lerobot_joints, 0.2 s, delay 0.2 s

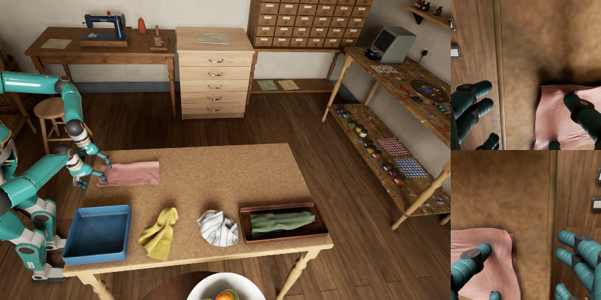R joints 77 41 -80 100 -114 68 79, 464 -48 6, 21 14 -97, -98 1 -21, 77, tips 0 -49 145, 12 45 147, -12 44 147. L joints 72 39 -73 100 -118 72 77, 463 45 5, 20 -15 -97, 98 1 21, 84, tips 0 54 146, 12 -48 147, -12 -47 147. Torso joints 484. Base. Camera 896 -891 1000, 14 71 -69, 99 -13 7
{"right_j1.pos": 76.9, "right_j2.pos": 40.9, "right_j3.pos": -79.9, "right_j4.pos": 100.3, "right_j5.pos": -114.5, "right_j6.pos": 67.8, "right_j7.pos": 78.8, "right_grip.pos": 61, "right_thumb_x.pos": 0.0, "right_thumb_y.pos": -49.2, "right_thumb_z.pos": 145.4, "right_index_x.pos": 11.5, "right_index_y.pos": 45.4, "right_index_z.pos": 147.0, "right_middle_x.pos": -11.5, "right_middle_y.pos": 43.8, "right_middle_z.pos": 146.8, "left_j1.pos": 71.6, "left_j2.pos": 39.5, "left_j3.pos": -73.1, "left_j4.pos": 100.2, "left_j5.pos": -117.5, "left_j6.pos": 72.1, "left_j7.pos": 76.6, "left_grip.pos": 67, "left_thumb_x.pos": 0.0, "left_thumb_y.pos": 53.8, "left_thumb_z.pos": 145.6, "left_index_x.pos": 11.5, "left_index_y.pos": -47.6, "left_index_z.pos": 146.9, "left_middle_x.pos": -11.5, "left_middle_y.pos": -46.9, "left_middle_z.pos": 146.9, "t1.pos": 484.2, "forward.pos": 0.0, "left.pos": 0.0, "turn_left.pos": 0.0}

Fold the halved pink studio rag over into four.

{"right_j1.pos": 76.7, "right_j2.pos": 41.1, "right_j3.pos": -80.2, "right_j4.pos": 101.6, "right_j5.pos": -115.6, "right_j6.pos": 68.0, "right_j7.pos": 80.2, "right_grip.pos": 58, "right_thumb_x.pos": 0.0, "right_thumb_y.pos": -45.3, "right_thumb_z.pos": 145.8, "right_index_x.pos": 11.5, "right_index_y.pos": 43.3, "right_index_z.pos": 146.6, "right_middle_x.pos": -11.5, "right_middle_y.pos": 42.6, "right_middle_z.pos": 146.8, "left_j1.pos": 71.3, "left_j2.pos": 39.9, "left_j3.pos": -73.4, "left_j4.pos": 101.8, "left_j5.pos": -118.9, "left_j6.pos": 72.1, "left_j7.pos": 77.9, "left_grip.pos": 50, "left_thumb_x.pos": 0.0, "left_thumb_y.pos": 45.6, "left_thumb_z.pos": 145.5, "left_index_x.pos": 11.5, "left_index_y.pos": -43.6, "left_index_z.pos": 146.9, "left_middle_x.pos": -11.5, "left_middle_y.pos": -42.6, "left_middle_z.pos": 146.9, "t1.pos": 483.9, "forward.pos": 0.0, "left.pos": 0.1, "turn_left.pos": 0.0}
